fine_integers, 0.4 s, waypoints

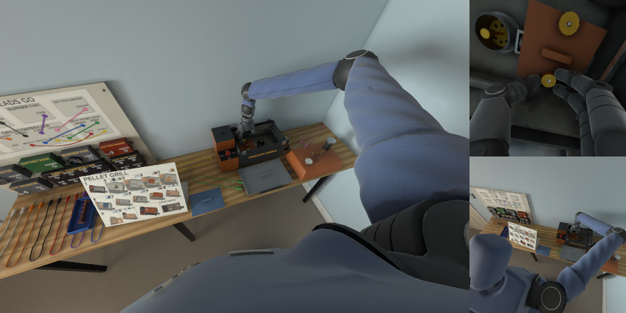R 858 -278 67, 6 1 -100, -29 96 -1, 22, tips 0 -23 177, 15 21 177, -15 21 178. Base. Head -14 52. Camera 133 -25 852, 60 -15 -79, -25 -97 0
85794,-27822,6673,-4591,30467,58,2152,0,-2332,17684,1517,2068,17749,-1517,2072,17810,0,0,0,-2506,9009

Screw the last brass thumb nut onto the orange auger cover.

85551,-27966,6673,-4661,30472,59,1895,0,-2014,17679,1517,1804,17807,-1517,1835,17811,4,3,9,-2510,9007
